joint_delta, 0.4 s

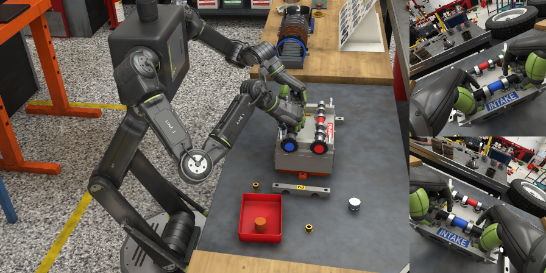R joints 40 28 -48 118 28 -83 63, 477 -48 135, 2 32 -95, 100 2 3, 19, tips 15 23 124, 15 70 125, 6 43 80, -10 40 65, -22 39 58. L joints 40 29 -48 118 27 -83 65, 475 49 136, 3 -32 -95, -100 1 -4, 19, tips 15 -23 124, 15 -71 125, 6 -44 79, -10 -41 65, -22 -40 58. Torso joints 462. Base. Camera 560 -1371 1026, -23 79 -57, 97 22 -7

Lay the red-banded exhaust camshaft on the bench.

R569467522407501545447493t500502500i500498500m500500495r500500502l501500501 L563473521417505549444499t500499500i500500500m500500496r500500501l501501500 B500500500
